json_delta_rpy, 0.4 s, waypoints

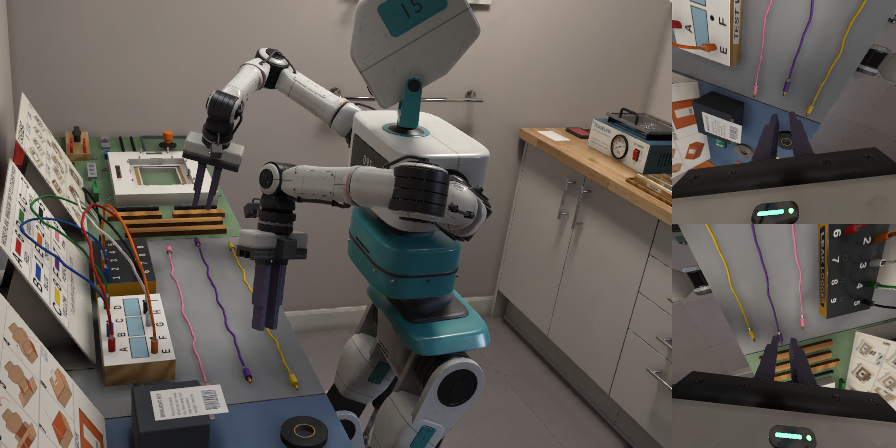R 444 -266 146, 10 -25 -96, 92 -33 19, 20. L 426 262 125, 12 29 -95, -89 -39 -23, 20. Base. Camera 768 1420 840, -34 -86 -39, -94 33 10

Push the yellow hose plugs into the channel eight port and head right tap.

{"right": {"position": {"x": -71.4, "y": -24.3, "z": -61.4}, "rotation": {"roll": -19.8, "pitch": 12.7, "yaw": 8.3}}, "left": {"position": {"x": -50.3, "y": 11.6, "z": -46.1}, "rotation": {"roll": 18.3, "pitch": 15.0, "yaw": -11.0}}, "base": {"forward": -0.1, "left": 0.0, "turn_left": 0.0}}
